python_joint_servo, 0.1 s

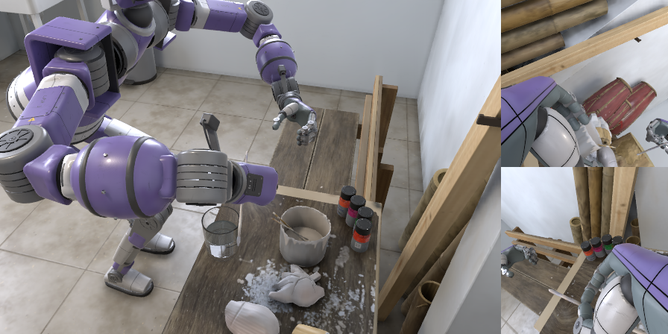R joints 128 78 -78 84 134 -80 9, 512 -320 437, -43 66 -61, 90 33 -28, 0, tips 17 38 106, 19 52 108, 6 44 65, -10 42 58. L joints 114 47 -102 104 54 22 105, 542 -34 361, -26 -97 0, -97 26 0, 50, tips 15 -14 124, 21 -79 125, 4 -79 125, -12 -79 121. Torso joints 158. Camera 677 -895 942, -20 75 -63, 97 26 0
right.servo_j([2.226, 1.364, -1.360, 1.465, 2.338, -1.391, 0.148])
right.gripper.move(0.000)
right.move_thumb(0.017, 0.038, 0.106)
right.move_index(0.019, 0.052, 0.108)
right.move_middle(0.006, 0.044, 0.065)
right.move_ring(-0.010, 0.042, 0.058)
left.servo_j([1.981, 0.822, -1.778, 1.814, 0.940, 0.380, 1.839])
left.gripper.move(0.050)
left.move_thumb(0.015, -0.014, 0.124)
left.move_index(0.021, -0.079, 0.125)
left.move_middle(0.004, -0.079, 0.125)
left.move_ring(-0.012, -0.079, 0.121)
torso.move(0.158)

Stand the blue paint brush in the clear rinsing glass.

right.servo_j([2.144, 1.386, -1.342, 1.496, 2.516, -1.458, -0.022])
right.move_thumb(0.018, 0.042, 0.104)
right.move_index(0.019, 0.048, 0.105)
right.move_ring(-0.010, 0.041, 0.058)
left.move_index(0.021, -0.078, 0.125)
left.move_ring(-0.012, -0.080, 0.121)
